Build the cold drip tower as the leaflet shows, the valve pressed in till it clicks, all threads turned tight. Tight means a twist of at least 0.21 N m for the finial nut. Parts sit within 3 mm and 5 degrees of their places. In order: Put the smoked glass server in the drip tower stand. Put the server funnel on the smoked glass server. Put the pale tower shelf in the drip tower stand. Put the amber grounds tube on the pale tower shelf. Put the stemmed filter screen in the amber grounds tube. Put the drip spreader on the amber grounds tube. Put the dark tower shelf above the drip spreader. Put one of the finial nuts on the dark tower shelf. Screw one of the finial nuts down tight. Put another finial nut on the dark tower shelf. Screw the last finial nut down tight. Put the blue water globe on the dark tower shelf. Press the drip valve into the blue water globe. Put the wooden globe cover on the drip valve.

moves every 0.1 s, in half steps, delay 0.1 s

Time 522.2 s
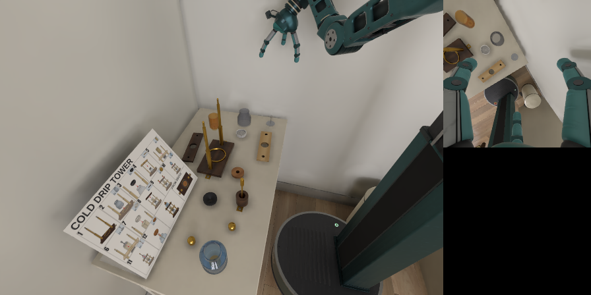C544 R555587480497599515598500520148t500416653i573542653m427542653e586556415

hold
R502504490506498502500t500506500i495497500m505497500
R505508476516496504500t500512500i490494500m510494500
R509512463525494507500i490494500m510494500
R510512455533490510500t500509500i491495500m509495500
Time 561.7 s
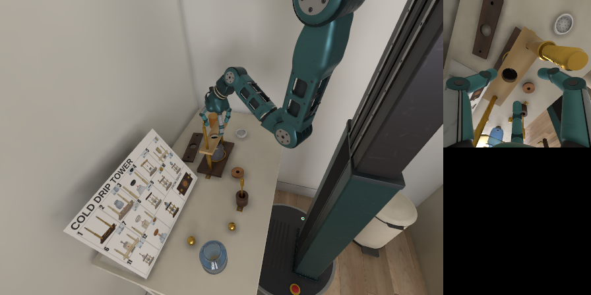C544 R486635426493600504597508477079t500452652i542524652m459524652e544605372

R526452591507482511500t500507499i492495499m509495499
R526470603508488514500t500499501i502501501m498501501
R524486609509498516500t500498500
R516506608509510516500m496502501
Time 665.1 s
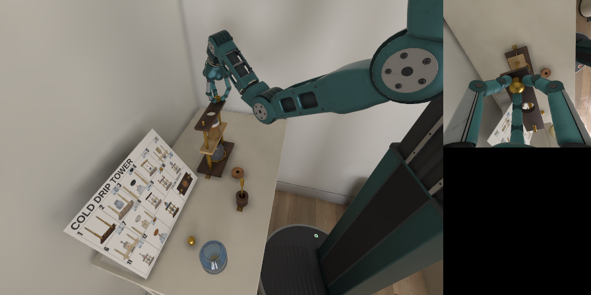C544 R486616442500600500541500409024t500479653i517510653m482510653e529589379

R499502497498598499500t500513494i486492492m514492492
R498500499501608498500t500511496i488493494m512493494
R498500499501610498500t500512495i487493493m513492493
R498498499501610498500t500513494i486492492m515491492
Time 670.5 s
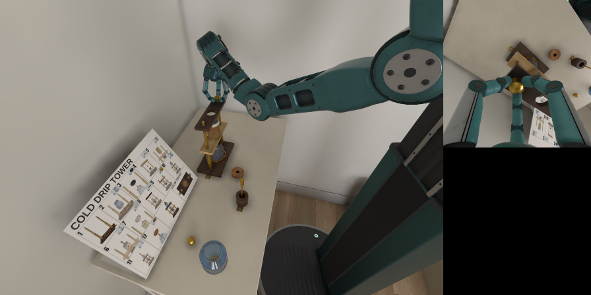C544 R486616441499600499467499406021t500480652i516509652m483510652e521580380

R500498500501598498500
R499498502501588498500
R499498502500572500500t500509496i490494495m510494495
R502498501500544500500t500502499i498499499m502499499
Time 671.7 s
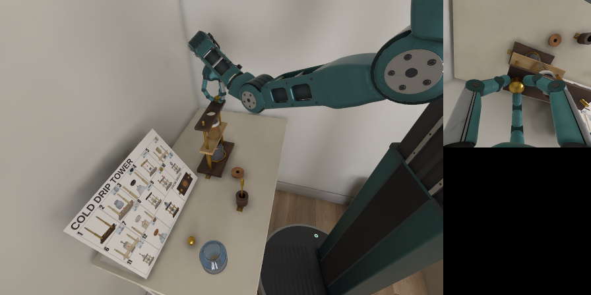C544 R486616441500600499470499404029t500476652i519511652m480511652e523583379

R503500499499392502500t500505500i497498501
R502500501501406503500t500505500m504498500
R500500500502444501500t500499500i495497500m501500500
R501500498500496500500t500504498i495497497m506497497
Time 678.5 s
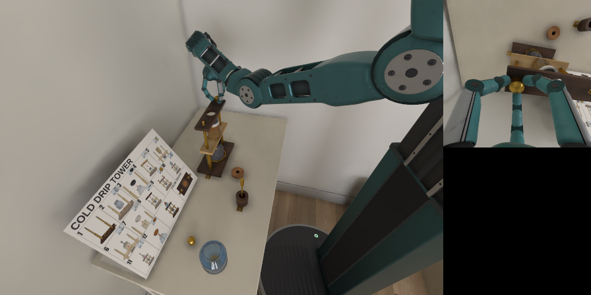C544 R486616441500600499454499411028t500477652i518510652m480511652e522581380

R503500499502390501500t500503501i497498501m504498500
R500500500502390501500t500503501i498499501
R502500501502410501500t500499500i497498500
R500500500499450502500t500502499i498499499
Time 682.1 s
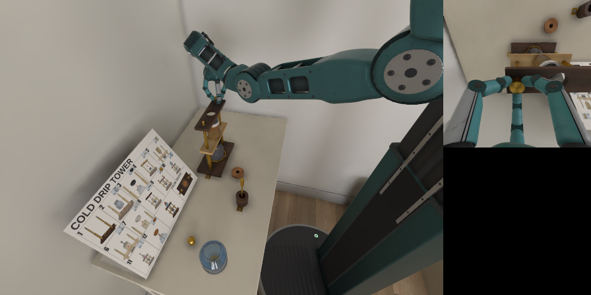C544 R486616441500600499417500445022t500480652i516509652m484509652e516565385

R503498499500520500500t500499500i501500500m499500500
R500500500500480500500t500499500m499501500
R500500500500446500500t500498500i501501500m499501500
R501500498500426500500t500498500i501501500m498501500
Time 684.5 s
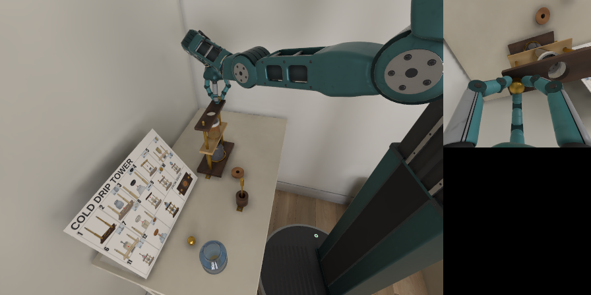C544 R486617441500600499409500458021t500481652i516509652m484510652e515561386

R500498500500502500500t500511495i485492492m515491492
R500498500500498500500t500505498i493496497m507496497
R500498500500472500500t500499500i501500500m499500500
R500500500500444500500
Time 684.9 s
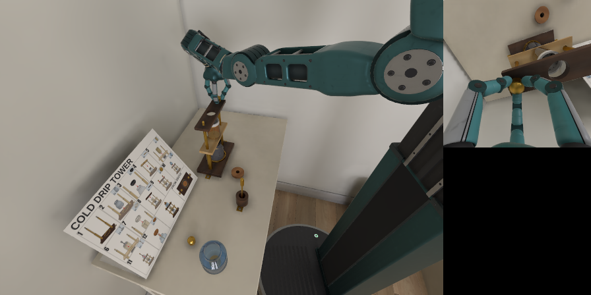C544 R486616441500600499410500456022t500480652i516509653m483510653e516564385

R500500500500426500500t500499500i501501500m499501500
R500500500500410500500t500498500i501501500m499501500
R501502498499398502500t500498500i502501500m498501500
R503502499500392500500t500498499i502501499
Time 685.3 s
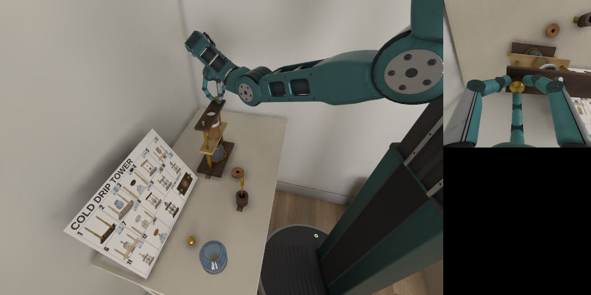C544 R486616441500600499449499414027t500478652i518511653m481511653e521580380

R503500499502392501500t500503500i496498500m504498500
R502500501501392503500
R502500501499402502500m505497500
R502500501500436500500t500501500i498499499m502499499
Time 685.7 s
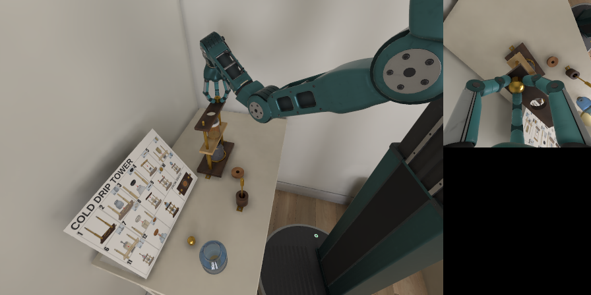C544 R486616441500600499524499403024t500479653i517510653m482510653e529589379

R502500501500484500500t500505497i491495495m508495495
R500500500500542500500t500510495i486492492m514492492
R500500500500586500500t500509496i488493493m513493493
R500498500500606500500
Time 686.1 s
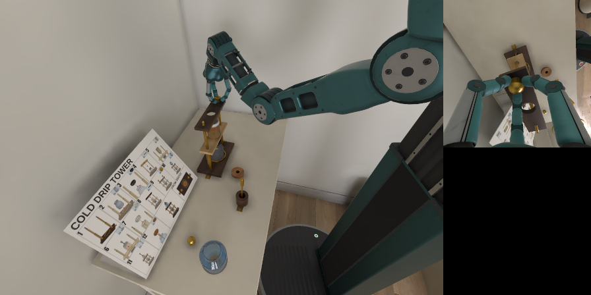C544 R486617441500600499522499402022t500480652i516509652m484509652e527588379

R500498500501610498500t500509496i487493493m513492493
R499498502501608498500t500511495i486492492m515491492
R499498502501606498500t500512495i485491492m516491491
R501498503501596498500
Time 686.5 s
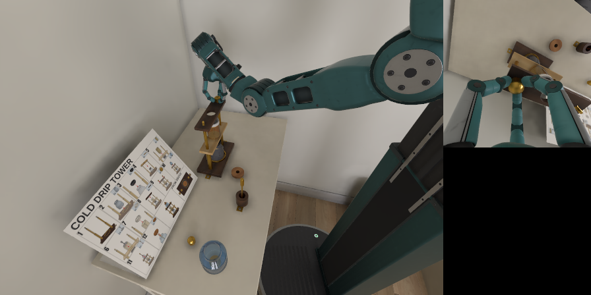C544 R486617441500600499446499416021t500480652i515509652m484509652e519576381

R501498503500584500500
R502498501500568500500t500507497i490494495m510494495
R502498501500540500500t500501499i498499499m502499499
R502498501498504499500t500499500i501500500m499500500
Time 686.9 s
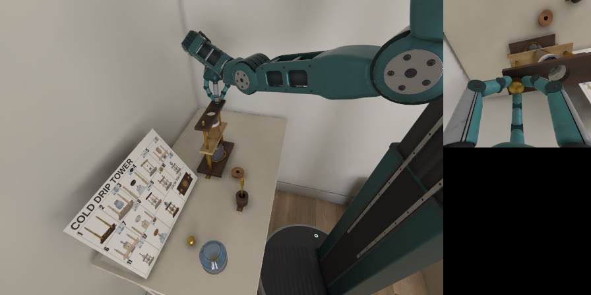C544 R486617441500600500410500457021t500480652i516509652m484509652e515561386

R502498501498464499500t500498500i501501500m499501500
R502498501500436500500t500498500i501501500m499501500
R503500499499420502500t500498500i501501500m498501500
R501502498499406502500t500499500i501500499
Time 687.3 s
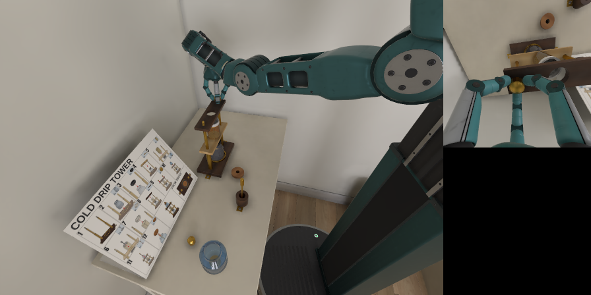C544 R486616441500600499426500433027t500477652i518511653m482511653e518573382

R500502500499396502500t500501500
R500502500502392501500t500501500
R503500499502392501500t500503501i497498501m505497500
R503500499500390500500t500503501
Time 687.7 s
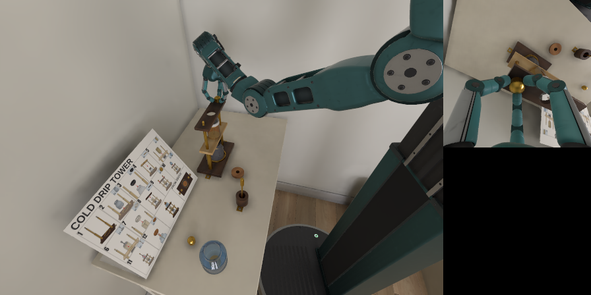C544 R486617441500600499491499400028t500478652i519511652m481511653e526586379

R502500501499410502500t500499500i496498500
R502500501499450502500i495497499m500500499
R502500501500502500500t500506498i493496497m507496497
R500500500500558500500t500512496i488493493m513492493
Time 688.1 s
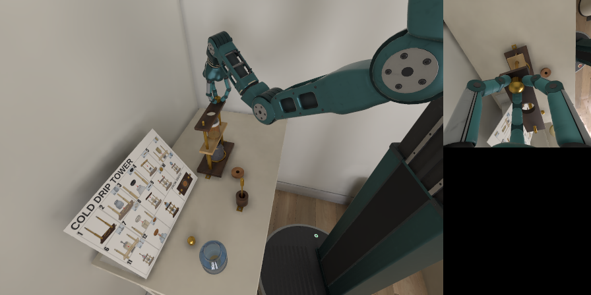C544 R486616441500600499541499409025t500477652i516509653m482510653e529589379

R497500501500594500500t500514495i485491491m517490491
R497500501500608500500t500511495i487492492m515491492
R497500501501610498500t500512495i486492492m516491491
R499500502501610498500t500514494i484491491m518490490
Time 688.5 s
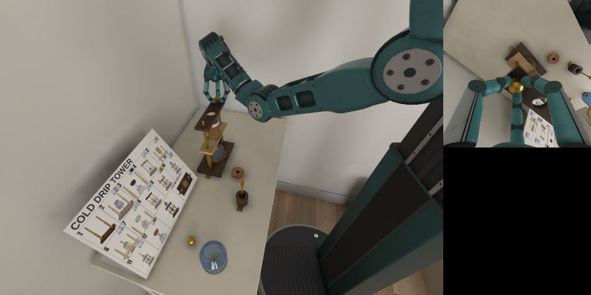C544 R486617441499600499477499403021t500480652i515509652m484509653e523582379

R499498502501604498500
R501498503499594497500
R501498503499584497500
R504498501501562498500
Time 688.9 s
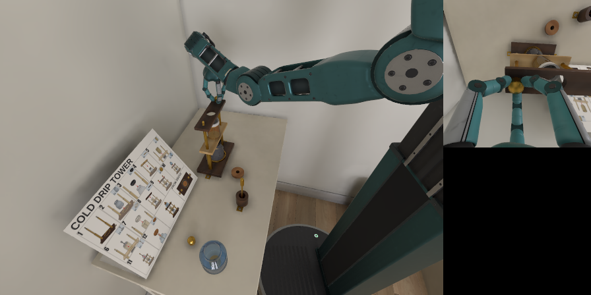C544 R486617441500600499419499441021t500480652i515509652m484509652e516566385

hold
R501500498500508500500
hold
Rt500512494m518491490
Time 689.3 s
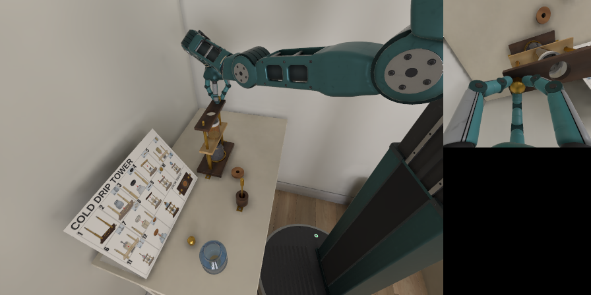C544 R486617442500600500409500458021t500481652i516509653m484509652e515561386

Rt500511495i483491491m517492491
R499498497t500505497i492496496m509496496
R499498497500502500500t500499500i499500500m501500500
R496498499500484500500i501501500m499500500
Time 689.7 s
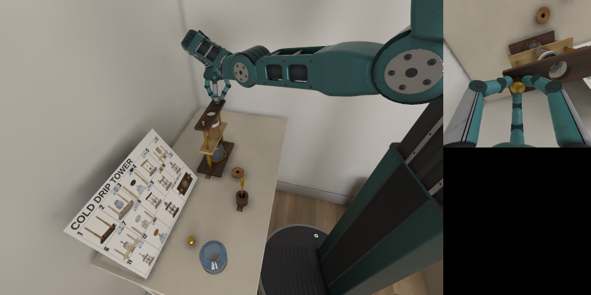C544 R486616441500600500409500458022t500481652i516509653m483510653e515562386

R498498499500454500500t500499500i502501500m499501500
R499498497500432500500t500499500i502501500m498501500
R501500498500416500500t500498500i503502500m497502500
R501500498500404500500t500497500
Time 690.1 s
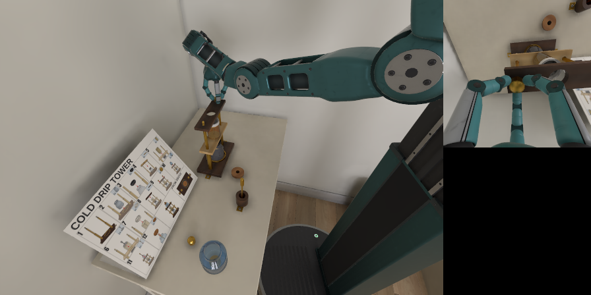C544 R486616441500600499430499429027t500478653i519511653m481511653e519575382

R503502499500394500500
R502500501500392500500
R502500501500392500500t500501500
R502500501499394502500i498499499m502499499
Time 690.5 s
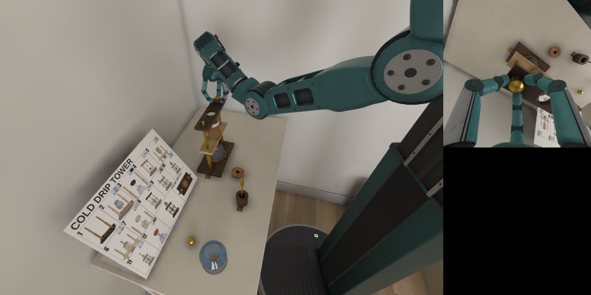C544 R486616441501600499499499400032t500475653i521512653m479512653e526587379

R502500501501428503500t500505500i494497499m506497499
R502500501501478503500t500505500
R500500500500504500500t500505500
Rt500502499i498499499m502499499
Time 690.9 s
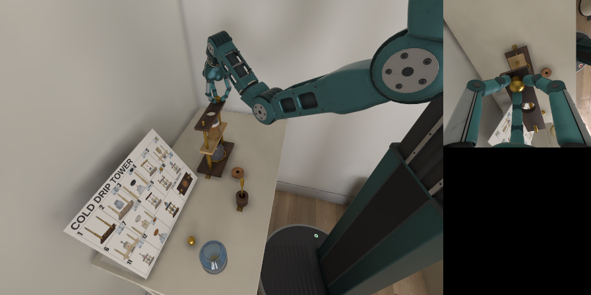C544 R486616441500600500537500407024t500479653i518510653m483510653e529589379

Rt500513494i484491491m516491491
Rt500524487i471483480m528484480
Rt500529482i465480472m534480473
Rt500528483i466481474
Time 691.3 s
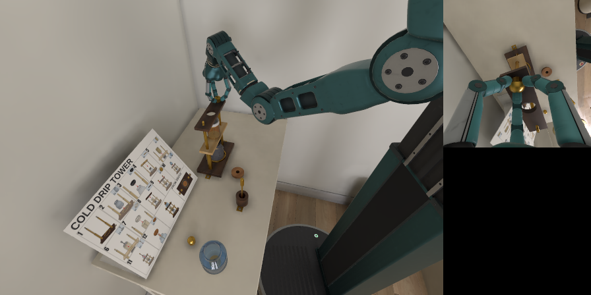C544 R486616441500600500536500407021t500481652i516509652m484509651e529589379

hold
hold
R499498497500524500500
R499498497500548500500
R499498497500560500500
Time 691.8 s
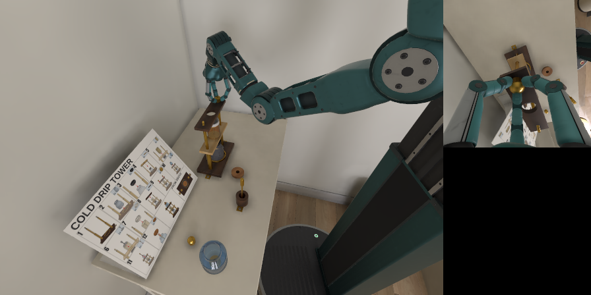C544 R486616442500600499526499403020t500482651i516509651m484509651e527588379

R497498497500560500500
R498500499500496500500
R500500500
Ri468482475m532482475
